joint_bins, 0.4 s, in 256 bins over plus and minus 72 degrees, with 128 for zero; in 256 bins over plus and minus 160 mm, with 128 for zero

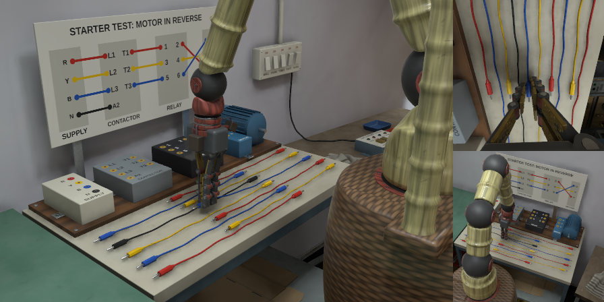R joints -8 21 36 101 10 22 -92, 516 89 36, 0 7 -100, -100 0 0, 11. Torso joints 303. Base. Camera -239 847 561, 63 -69 -35, -74 -67 -1

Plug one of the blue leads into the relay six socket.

123 131 115 119 92 164 142 0 128 128 128 128
